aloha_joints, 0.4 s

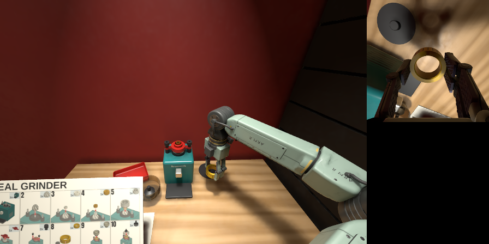R joints 53 104 -78 112 -72 95 100, 663 42 133, 0 0 -100, -63 -78 0, 57. Torso joints 600. Base. Camera 242 30 578, 83 29 -47, 33 -94 0
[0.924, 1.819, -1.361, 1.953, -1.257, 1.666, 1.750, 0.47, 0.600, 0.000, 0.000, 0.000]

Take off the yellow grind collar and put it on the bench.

[0.925, 1.712, -1.542, 2.024, -1.428, 1.536, 1.779, 0.43, 0.601, 0.000, 0.000, 0.000]
